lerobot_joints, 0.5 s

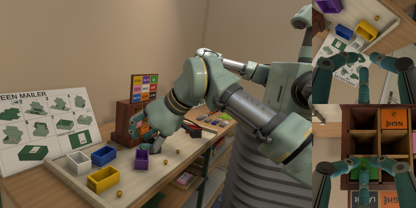R joints 104 13 -126 112 78 -110 109, 596 -118 183, 78 -32 -53, 58 70 42, 20, tips 0 -18 147, 16 9 147, -15 9 146. L joints 42 70 -24 111 108 -88 6, 521 382 240, 55 -31 -77, -45 67 -59, 24, tips 0 20 147, 17 -10 147, -17 -10 147. Torso joints 375. Base. Camera 388 837 456, 22 -95 -24, -97 -24 9
{"right_j1.pos": 103.9, "right_j2.pos": 12.9, "right_j3.pos": -125.6, "right_j4.pos": 112.1, "right_j5.pos": 77.9, "right_j6.pos": -110.4, "right_j7.pos": 109.0, "right_grip.pos": 14, "right_thumb_x.pos": 0.0, "right_thumb_y.pos": -18.2, "right_thumb_z.pos": 146.8, "right_index_x.pos": 16.0, "right_index_y.pos": 8.9, "right_index_z.pos": 146.6, "right_middle_x.pos": -15.2, "right_middle_y.pos": 8.8, "right_middle_z.pos": 146.1, "left_j1.pos": 42.2, "left_j2.pos": 70.4, "left_j3.pos": -23.8, "left_j4.pos": 111.1, "left_j5.pos": 107.7, "left_j6.pos": -88.3, "left_j7.pos": 5.6, "left_grip.pos": 17, "left_thumb_x.pos": 0.0, "left_thumb_y.pos": 19.8, "left_thumb_z.pos": 146.8, "left_index_x.pos": 17.0, "left_index_y.pos": -10.2, "left_index_z.pos": 146.6, "left_middle_x.pos": -17.1, "left_middle_y.pos": -10.0, "left_middle_z.pos": 146.6, "t1.pos": 374.7, "forward.pos": 0.0, "left.pos": 0.0, "turn_left.pos": 0.0}

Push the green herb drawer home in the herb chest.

{"right_j1.pos": 106.2, "right_j2.pos": 15.9, "right_j3.pos": -123.7, "right_j4.pos": 119.3, "right_j5.pos": 83.9, "right_j6.pos": -109.1, "right_j7.pos": 108.6, "right_grip.pos": 17, "right_thumb_x.pos": 0.0, "right_thumb_y.pos": -20.2, "right_thumb_z.pos": 146.9, "right_index_x.pos": 16.5, "right_index_y.pos": 9.5, "right_index_z.pos": 146.7, "right_middle_x.pos": -17.0, "right_middle_y.pos": 9.7, "right_middle_z.pos": 147.3, "left_j1.pos": 42.1, "left_j2.pos": 70.4, "left_j3.pos": -23.8, "left_j4.pos": 111.2, "left_j5.pos": 107.6, "left_j6.pos": -88.3, "left_j7.pos": 5.7, "left_grip.pos": 16, "left_thumb_x.pos": 0.0, "left_thumb_y.pos": 19.7, "left_thumb_z.pos": 146.0, "left_index_x.pos": 17.0, "left_index_y.pos": -10.2, "left_index_z.pos": 146.6, "left_middle_x.pos": -16.7, "left_middle_y.pos": -10.1, "left_middle_z.pos": 146.6, "t1.pos": 374.9, "forward.pos": 0.0, "left.pos": 0.0, "turn_left.pos": 0.0}
